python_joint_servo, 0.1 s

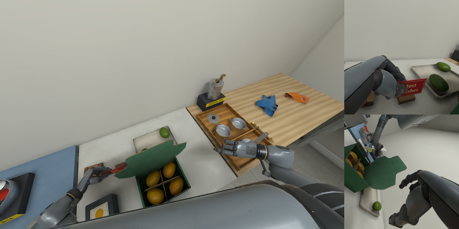R joints -50 69 -4 110 -15 58 14, 309 -295 226, 59 49 -65, -4 81 58, 47, tips 17 3 124, 27 89 125, 6 44 75, -13 40 67. L joints -41 53 -19 104 -2 21 84, 331 298 96, 24 -71 -66, -97 -20 -14, 0, tips 17 -40 123, 24 -54 125, 6 -53 124, -14 -42 56. Torso joints 820. Base. Camera 125 -13 769, 62 -11 -77, -17 -98 0
right.servo_j([-0.880, 1.200, -0.076, 1.914, -0.257, 1.010, 0.239])
right.gripper.move(0.047)
right.move_thumb(0.017, 0.003, 0.124)
right.move_index(0.027, 0.089, 0.125)
right.move_middle(0.006, 0.044, 0.075)
right.move_ring(-0.013, 0.040, 0.067)
left.servo_j([-0.717, 0.920, -0.338, 1.807, -0.029, 0.361, 1.468])
left.gripper.move(0.000)
left.move_thumb(0.017, -0.040, 0.123)
left.move_index(0.024, -0.054, 0.125)
left.move_middle(0.006, -0.053, 0.124)
left.move_ring(-0.014, -0.042, 0.056)
torso.move(0.820)
base.move(0.000, 0.000, 0.000)

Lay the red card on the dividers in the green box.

right.servo_j([-0.881, 1.200, -0.076, 1.915, -0.257, 1.009, 0.239])
right.move_index(0.027, 0.090, 0.125)
right.move_middle(0.006, 0.044, 0.074)
left.servo_j([-0.792, 1.092, -0.335, 1.860, -0.003, 0.427, 1.556])
left.move_thumb(0.018, -0.051, 0.120)
left.move_index(0.023, -0.047, 0.122)
left.move_middle(0.006, -0.049, 0.122)
left.move_ring(-0.013, -0.042, 0.057)
